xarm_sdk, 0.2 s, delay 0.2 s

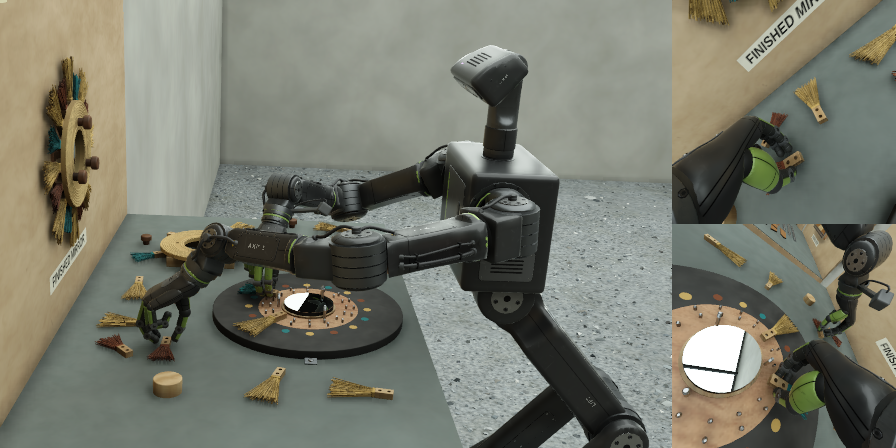R 474 -33 883, 0 0 -100, 38 92 0, 11, tips 15 34 124, 23 60 125, 6 60 125, -10 43 56, -22 41 51. L 665 165 865, 0 -1 -100, -100 1 0, 20, tips 15 -29 124, 23 -65 125, 6 -65 125, -10 -40 66, -22 -39 59. Base. Camera 463 1633 1580, -7 -95 -31, -100 5 6
right.set_servo_cartesian([473.6, -33.1, 882.6, -180.0, -0.2, 157.7])
right.set_gripper_position(97)
right.move_thumb(14.5, 33.7, 123.8)
right.move_index(23.0, 59.8, 125.0)
right.move_middle(6.3, 59.8, 125.1)
right.move_ring(-9.9, 43.0, 56.2)
right.move_little(-21.7, 41.4, 51.1)
left.set_servo_cartesian([664.6, 165.5, 864.8, 180.0, -0.3, -90.5])
left.set_gripper_position(181)
left.move_thumb(15.2, -29.3, 124.1)
left.move_index(23.5, -64.6, 125.3)
left.move_middle(6.3, -65.0, 125.0)
left.move_ring(-9.7, -40.0, 66.2)
left.move_little(-21.6, -38.9, 59.1)
base.move(0.0, 0.0, 0.0)

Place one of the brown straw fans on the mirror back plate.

right.set_servo_cartesian([473.5, -32.6, 875.1, -179.9, -0.2, 157.7])
right.set_gripper_position(0)
right.move_thumb(15.8, 49.2, 118.8)
right.move_index(21.8, 51.5, 122.1)
right.move_middle(5.8, 51.7, 121.8)
right.move_ring(-10.1, 42.9, 55.9)
right.move_little(-21.0, 40.6, 51.7)
left.set_servo_cartesian([664.2, 165.7, 856.1, 180.0, -0.3, -90.5])
left.move_thumb(15.5, -28.7, 123.9)
left.move_index(23.3, -64.6, 125.3)
left.move_middle(6.3, -64.4, 125.0)
left.move_ring(-9.8, -40.1, 65.5)
left.move_little(-21.4, -38.9, 59.0)
base.move(0.1, 0.1, 0.0)
